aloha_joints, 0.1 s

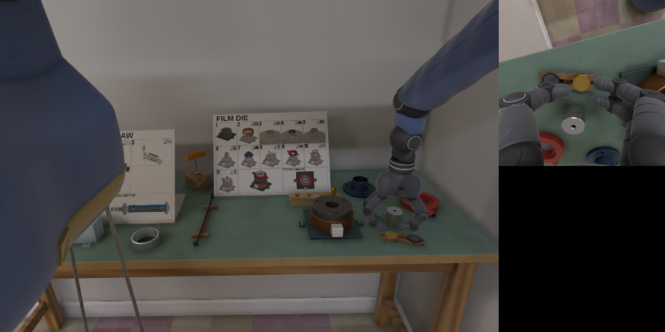R joints 85 74 -123 92 -53 -3 27, 580 -691 858, 0 0 -100, 16 99 0, 34, tips 0 -29 159, 15 28 160, -15 28 160. Torso joints 910. Base. Camera -254 -434 1410, 90 15 -41, 15 -99 -4
[1.491, 1.298, -2.145, 1.613, -0.922, -0.054, 0.469, 0.22, 0.000, -0.029, 0.159, 0.015, 0.028, 0.160, -0.015, 0.028, 0.160, 0.910, 0.000, 0.000, 0.000]

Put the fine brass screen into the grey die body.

[1.484, 1.293, -2.145, 1.607, -0.916, -0.052, 0.468, 0.22, 0.000, -0.029, 0.159, 0.015, 0.027, 0.160, -0.015, 0.027, 0.160, 0.910, 0.000, 0.000, 0.000]
